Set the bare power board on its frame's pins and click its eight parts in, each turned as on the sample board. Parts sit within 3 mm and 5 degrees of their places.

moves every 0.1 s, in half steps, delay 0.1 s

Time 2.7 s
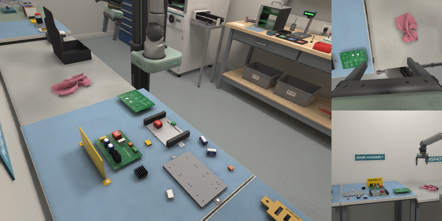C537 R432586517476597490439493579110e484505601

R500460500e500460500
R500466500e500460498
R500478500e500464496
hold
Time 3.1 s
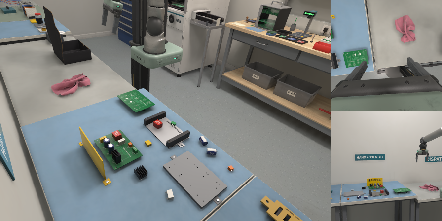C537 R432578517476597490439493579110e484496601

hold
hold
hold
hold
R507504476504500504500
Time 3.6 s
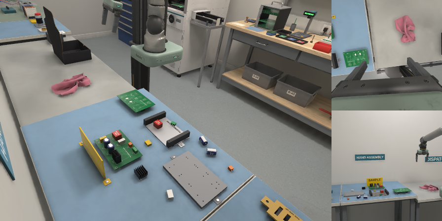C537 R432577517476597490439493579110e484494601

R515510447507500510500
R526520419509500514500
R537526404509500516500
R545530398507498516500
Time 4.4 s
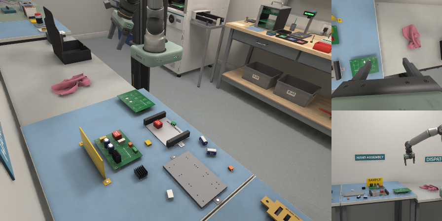C537 R446587485459591497441476577071e482500570

R570544420495496510500
R574546424492496508500
R578548428490498507500
R583550432490498507500
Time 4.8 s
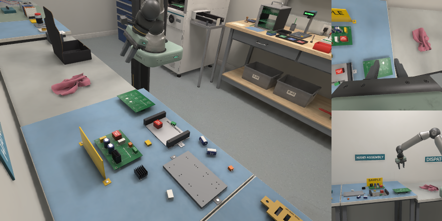C537 R462597467452587493441474577040e487507553

R585552437490498505500
R587554443488500503500
R589556447486500501500
R592558453486500499500
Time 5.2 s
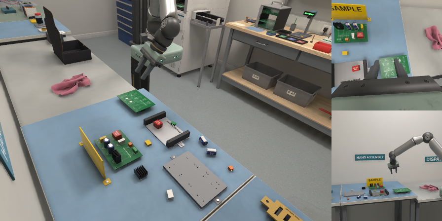C537 R478607454449585487442477578040e496517540

R592560459488500499500
R594560463488502497500
R596562467486504497500
R595564473486504495500
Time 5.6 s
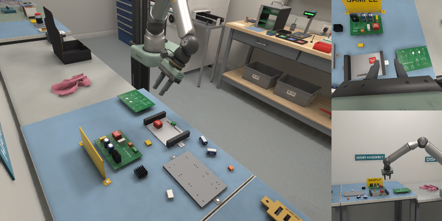C537 R501621443450584478442486581040e507528531

R593564479486504493500
R579556486488504493500
R562544491490504495500
R534522496
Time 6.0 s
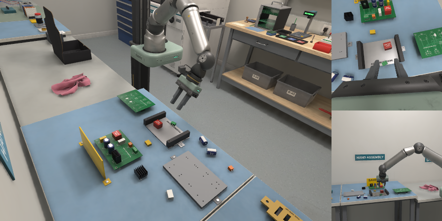C537 R521635438452583471445497583040e519540527

R510506499
hold
hold
R476502491496492504505
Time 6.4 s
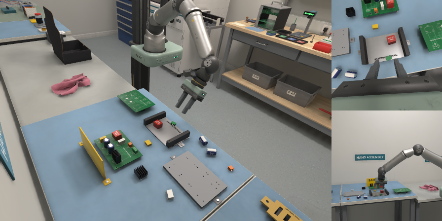C537 R525638438453583470446500584040e521543526

R445506483490484509500
R419516474487478515500
R408526471485476517500
R425536476489480515500
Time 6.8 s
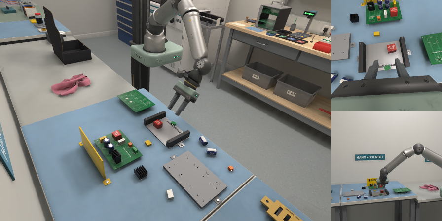C537 R515640434451578460437501578045e520541527

R449536485493486510500
R476524491
hold
hold
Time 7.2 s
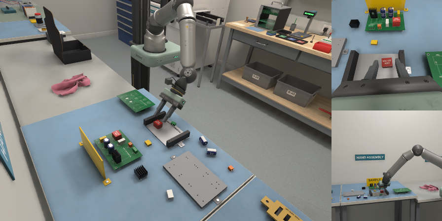C537 R503647430451571450429500570045e522544526

hold
R498508496
R494516492
R491520490
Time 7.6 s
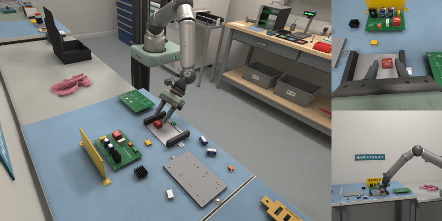C537 R502648430451571450429500570045e522544525

R492518492
R494512494
R496506496
hold
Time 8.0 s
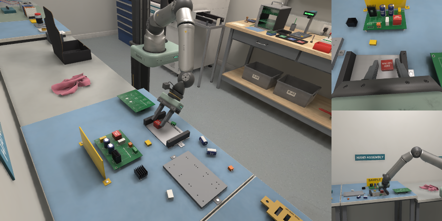C537 R501651428450571450429500571045e521548523

hold
R502500500498500502460
R502500500498500502460
R500500500500500500467
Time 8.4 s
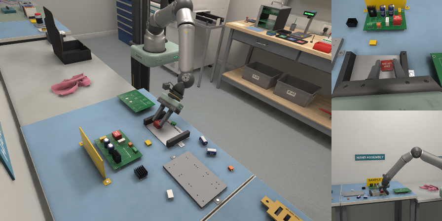C537 R501651428450570449429500570032e522548523

hold
hold
hold
R500476500
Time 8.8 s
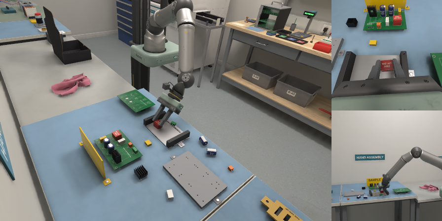C537 R501651428450570450429500570032e522548523

R496448500500496500500
R472430497502484498500
R444432495506470496500
R419450490506456496500
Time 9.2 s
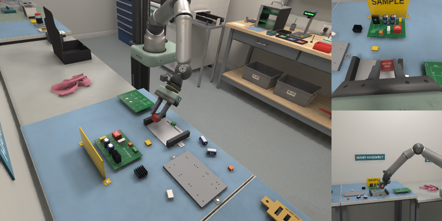C537 R496640427455572446423500564032e518540526

R407472489504446498500
R403492489502444498500
R403504491502444498500e475506489
R406516493498444498500e483528473
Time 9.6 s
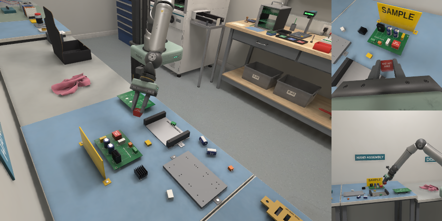C537 R476635425480574436404500529032e503530528

R409526491494446500500e458542462
R415540488490452501500
R429554492492460500500
R458554494494476500500
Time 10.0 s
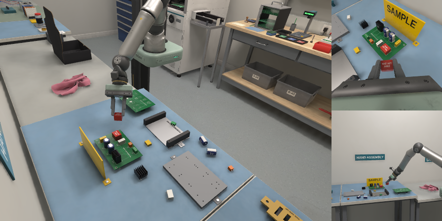C537 R457643424506572431400500491032e494539521

R480548497496490500500
R496532500498496500500
R498520500
hold
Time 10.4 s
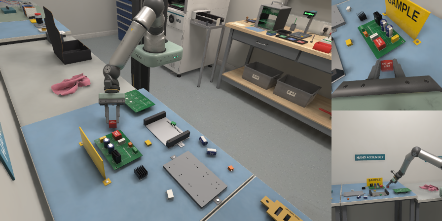C537 R452652423512570430402500483032e487548515

R502502500
hold
hold
R500500500500500500510
R500500500500500500506
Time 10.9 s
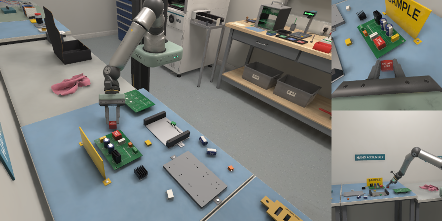C537 R453652423512570430402500483032e487549515

R500498502
R500490506
R499480510
R497474512
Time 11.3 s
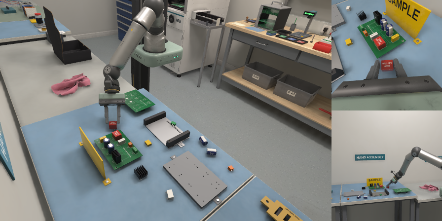C537 R453652423512570430402500483038e487548515

R497474512
R498484508
hold
hold
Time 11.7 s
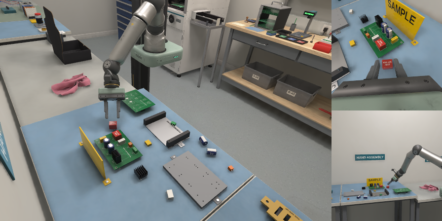C537 R452647426512570430402500483038e488544518

hold
R500478508
R509460518500504500500
R543460520502514500500
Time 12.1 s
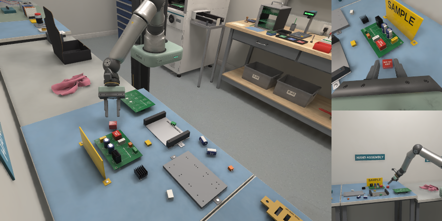C537 R452643427512570430401500483038e488542518

R579472518506524500497
R599486515506530500500
R601496515504532500500
R601504515504532500500
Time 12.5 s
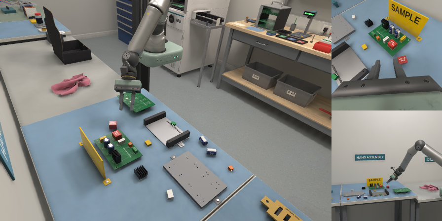C537 R469638431499572431400500502035e500533526

R601506515502532500500
R599510515502532500500
R601514513500530502500
R599516511500530502500
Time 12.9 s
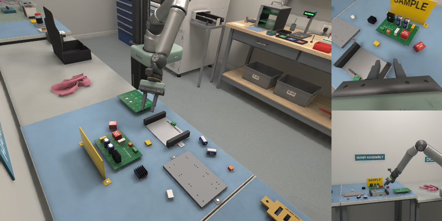C537 R491640434483573434403500526035e521533533

R601522513498532502500
R595528513496532502500
R591534511496528502500
R569538508498520500500
